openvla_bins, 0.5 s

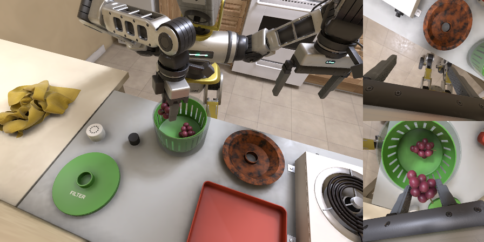R -35 -33 531, -12 63 77, 36 75 -56, 50. L 308 -76 491, -2 61 79, -100 -6 2, 110. Base. Camera 1415, 2 -61 -79

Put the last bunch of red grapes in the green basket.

130 149 167 128 128 128 115 128 128 128 128 128 128 255 128 128 128
